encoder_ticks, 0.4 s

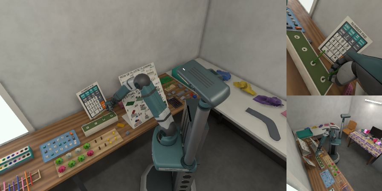R joints 35 29 113 1 0, 525 -309 123, 0 0 -100, 82 -58 0, 4, tips 15 35 124, 24 55 126, 7 53 125. Torso joints 625. Base. Camera 151 690 1192, 6 -75 -66, -100 -6 -3
2448,2376,3336,2057,2048,4,15,35,124,24,55,126,7,53,125,625,0,0,2048

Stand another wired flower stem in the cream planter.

2449,2406,3342,2020,2047,0,15,41,123,22,51,123,6,50,124,625,0,0,2048
